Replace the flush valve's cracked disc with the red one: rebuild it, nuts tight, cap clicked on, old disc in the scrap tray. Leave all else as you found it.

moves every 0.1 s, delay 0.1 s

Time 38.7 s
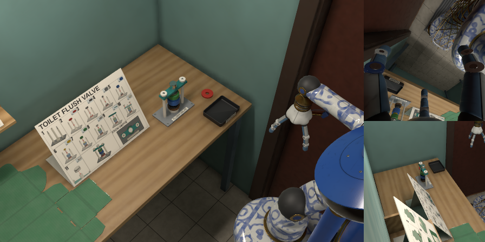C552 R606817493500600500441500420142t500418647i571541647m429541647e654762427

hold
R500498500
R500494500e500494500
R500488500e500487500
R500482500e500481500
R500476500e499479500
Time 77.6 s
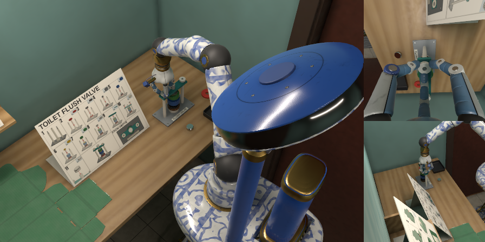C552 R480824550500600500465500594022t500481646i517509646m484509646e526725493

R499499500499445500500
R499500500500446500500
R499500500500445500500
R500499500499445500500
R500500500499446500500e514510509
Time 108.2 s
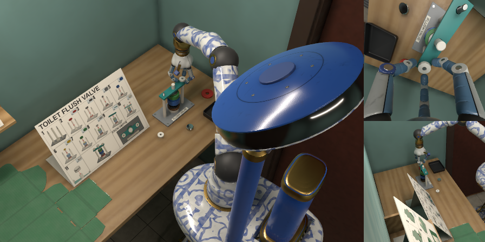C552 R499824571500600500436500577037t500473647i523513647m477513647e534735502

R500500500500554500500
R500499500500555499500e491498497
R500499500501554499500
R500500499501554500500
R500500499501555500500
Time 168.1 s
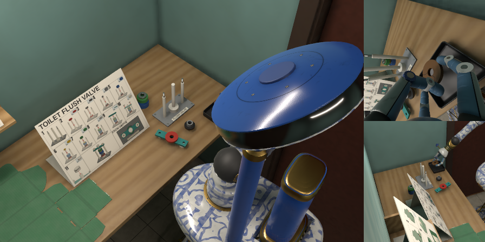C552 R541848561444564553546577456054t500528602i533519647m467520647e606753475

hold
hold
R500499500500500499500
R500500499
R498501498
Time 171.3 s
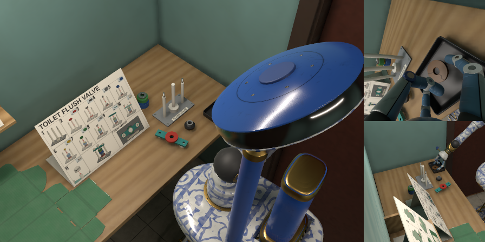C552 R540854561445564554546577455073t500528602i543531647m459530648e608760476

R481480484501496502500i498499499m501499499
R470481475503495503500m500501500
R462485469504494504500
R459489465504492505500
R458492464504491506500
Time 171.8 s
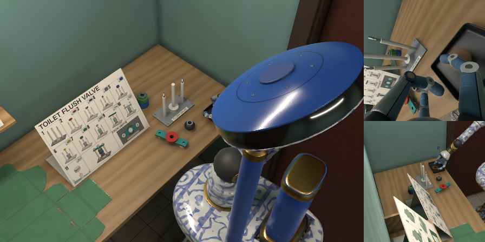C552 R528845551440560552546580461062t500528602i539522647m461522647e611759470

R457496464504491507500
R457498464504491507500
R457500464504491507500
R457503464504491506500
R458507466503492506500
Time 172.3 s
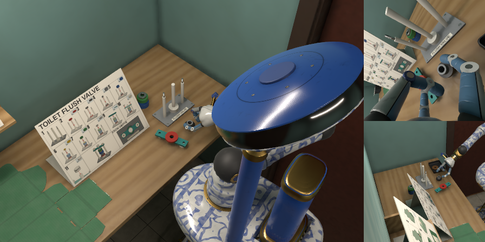C552 R505843532426550546542587474063t500528602i539522647m461522647e616778467

R461511468502493505500
R472515477501495503500
R485517487501497502500
R494512495500499501500
R498505498
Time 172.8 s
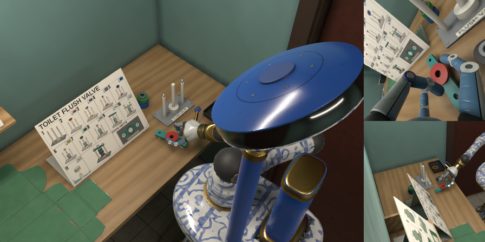C552 R488849518419542540538591482063t500528602i539522647m461522647e613800467

hold
hold
R502505500
R502511500
R502512500
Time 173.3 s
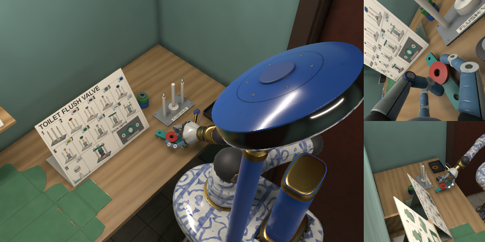C552 R488851518418542539538591482063t500528602i539522647m461522647e613802467

R501510500
R500506500
hold
hold
hold
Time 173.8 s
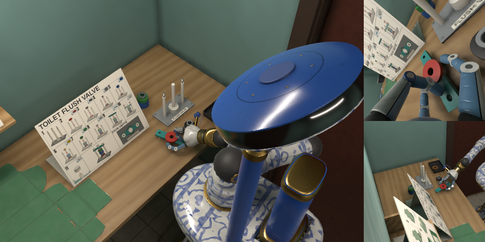C552 R488855518418542539538591482063t500528602i539522647m461522647e613805466

Ri492496500m508495500
hold
Ri492495500m508496500
Ri493496499m506497499
Ri491496499m510496498
Ri490497498m511496498
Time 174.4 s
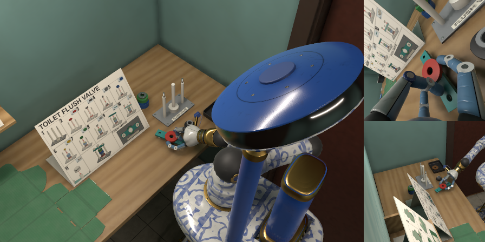C552 R488855518419543539538591482053t500528602i533518647m467518647e613805466

Ri488498498m512498497
Ri487499497m513499497
Ri486500497m514500497
hold
hold
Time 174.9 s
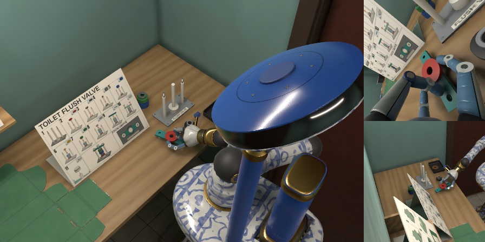C552 R488855518419543539538591482052t500528602i533518647m468517647e613805466

hold
R500493500
R500485501
R500476503500501500500
R501469507500503500500
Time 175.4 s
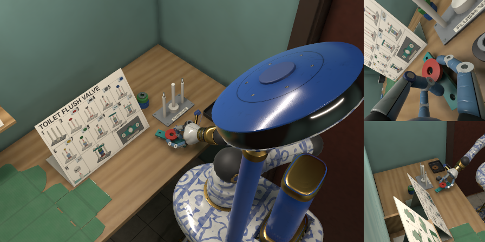C552 R488851518419543540538590481053t500528602i533518647m468518647e613802467

R503462516500505500500
R504459524500506500500
R504460531501508500500
R504462534501509500500
R504465537500509501500
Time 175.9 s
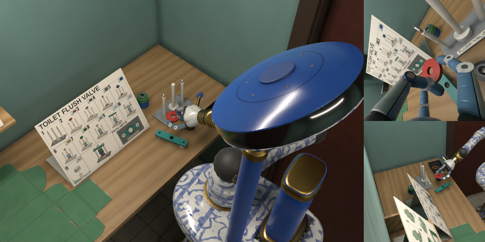C552 R490831530424543548537590477053t500528602i533518647m468518647e613788472

R504468539500509501500
R504471542501509500500
R503474543501509500500
R499482541501507500500
R497491536501505500500
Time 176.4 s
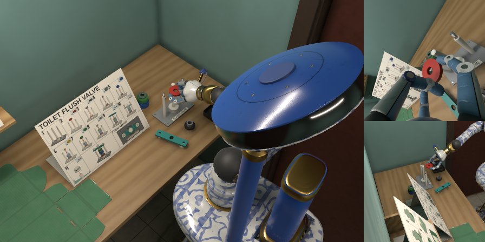C552 R492815551432543559532590472053t500528602i533518647m468518647e608774479

R494499525
R493504514
R496505505500501500500
hold
R500500499
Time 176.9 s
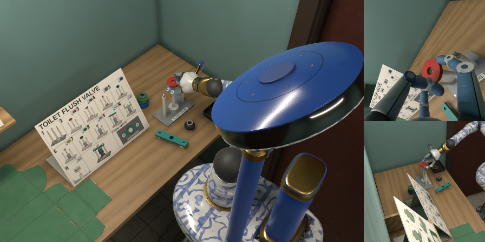C552 R490816561434543561532590471053t500528602i533518647m468518647e603773486

hold
hold
R500500500
hold
R500502501
R499504502
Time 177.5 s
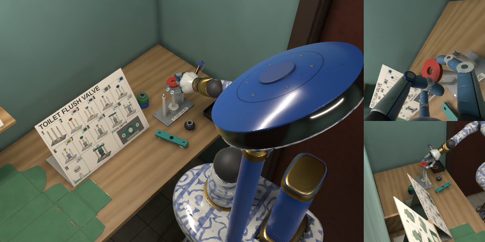C552 R490816561434543562531590471053t500528602i533518647m468518647e603774486

R499507502
R500510501
R500515500
R500521500
R500532500
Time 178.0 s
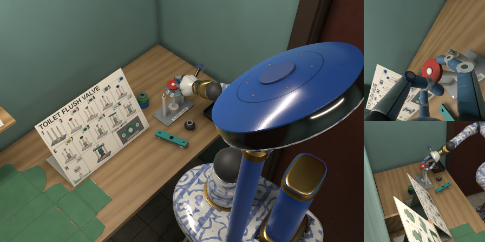C552 R490821561434543562532590471053t500528602i533518647m468518647e603778487

R500543500
R500549500
R500550500
R500544500
R500535501
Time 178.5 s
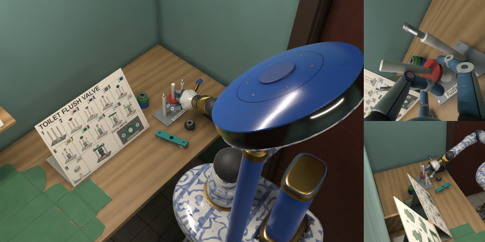C552 R490845561434543561532590471053t500528602i533519647m468518647e602798486

R500524501
R500516500
R500508500
hold
hold
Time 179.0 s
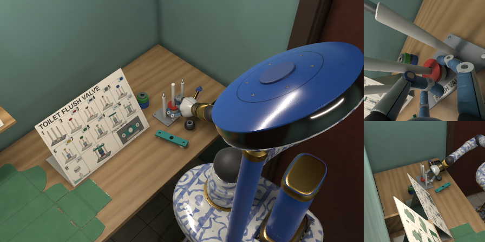C552 R490855561434543562532590471053t500528602i533518647m468517647e600808483

hold
Ri506504500m494504500
Ri508505500m492505500
Ri508505500m492505500
Rm495503500
Ri499500500m500501500
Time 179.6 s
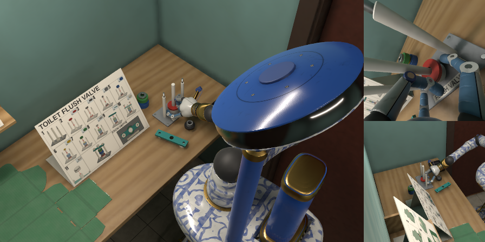C552 R490855561434543561532590471064t500528602i540522647m460522647e600808483

Rm502499500
Ri497499500m503499500
hold
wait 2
R504498496
R508497492
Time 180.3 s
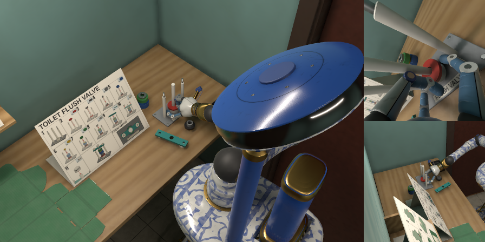C552 R490855561434543561532590471061t500528602i538522647m462521647e600808483

R512495489
R514495488
R511496490
R508497492
R511494487500499501500
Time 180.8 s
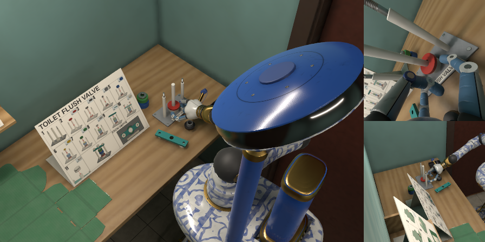C552 R495853556434543562532590471061t500528602i538522647m462521647e605806478

R517489478500498501500
R524487469500496500500
R526489463500494500500
R526496461500494500500
R524504463499495500500
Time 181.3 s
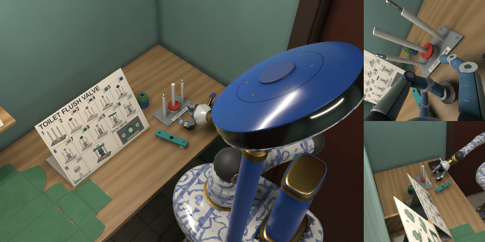C552 R505848543431542559533591473061t500528602i538522647m462521647e615798465

R516512475499496500500
R508516488
R503512497
hold
R500501500
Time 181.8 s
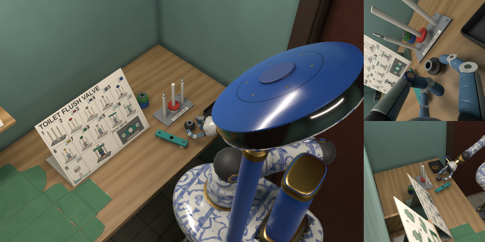C552 R512853532428542555534591475061t500528602i538522647m462521647e619796454

hold
R498501501
R492504506500500501500
R487508510
R489511508
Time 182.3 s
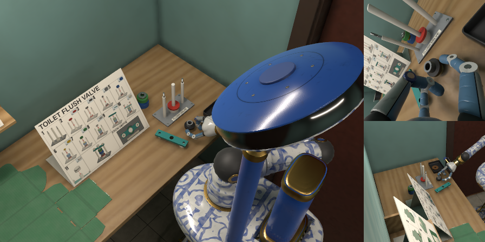C552 R510854534427542555533591474061t500528602i538522647m462521647e619797455

R494511504
R498507501
hold
hold
hold
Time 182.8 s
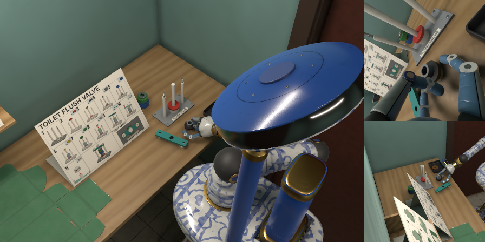C552 R508858535428542555533591474061t500528602i538522647m462521647e616803458

R500500500i492495500m508496500
hold
Ri492495500m508496500
Ri494496499m506496499
Ri493496499m507496499
Ri490496498m509496498
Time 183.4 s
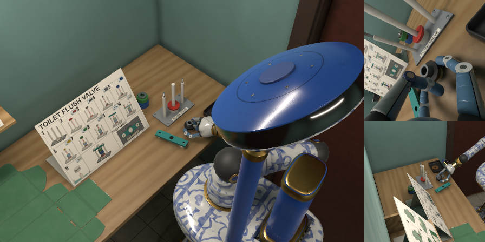C552 R508858535428542555533591474050t500528602i531517647m470517647e616803458

Ri489498498m510497498
Ri487499497m511498498
Ri486500497m512499498
Ri485501496m514500497
hold
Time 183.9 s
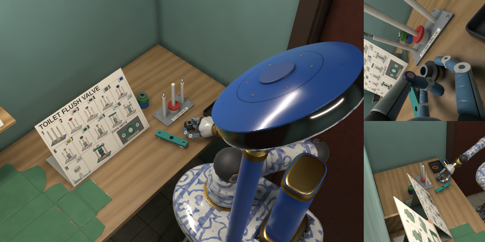C552 R508858535428542555533591474047t500528602i529516647m470515647e616803458

hold
R500493500
R500485500
R499476502
R497469504500501500500
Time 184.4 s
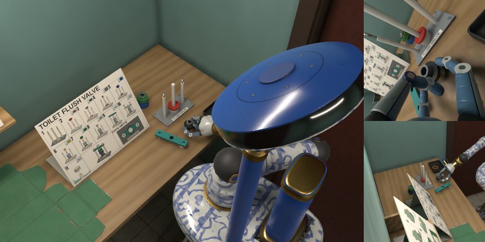C552 R508856535428542555533591474048t500528602i528517647m470516648e617800459

R495464508500502500500
R493461512500502500500
R490461516501502500500
R488462518501503500500
R487464520500503500500
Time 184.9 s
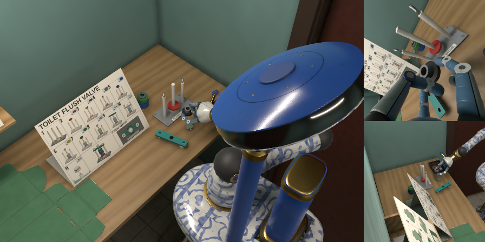C552 R505836540429542557533591473048t500528602i528517647m470516648e616786465

R486466522500503500500
R485468524501503500500
R484470525501503500500e485485522
R482477526e482490524
R481486526500502501500e480493525
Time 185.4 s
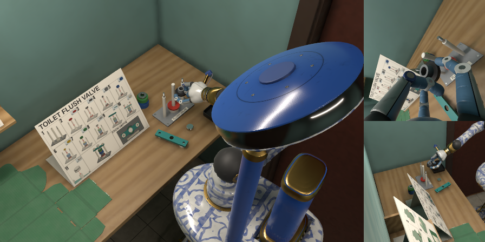C552 R497818552432542560532591472048t500528602i528517647m470516648e610773477

R484496519e484502520
R489503511501501500500e492508512
R496504505
hold
R500500500
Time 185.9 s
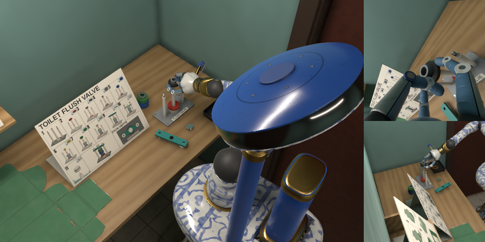C552 R491816561433542561531591472048t500528602i528517647m470516648e603772486

hold
hold
hold
R498501501499500499500
R497502502
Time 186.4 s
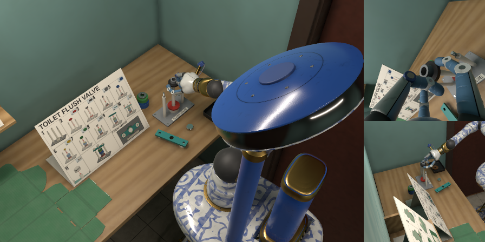C552 R490816561433542562531591472048t500528602i528517647m470516648e603773486

R498501502
R500501501
R500504500
R499508500
R499510500
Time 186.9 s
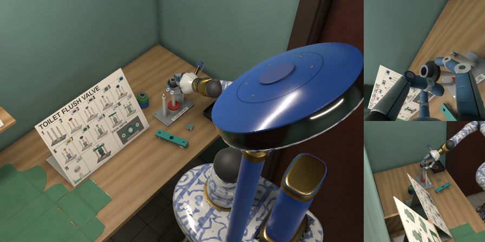C552 R490818562434543561532590471048t500528602i528517647m470516648e602772487

R500511500
R500513500
R500517500
R500527500
R500537500
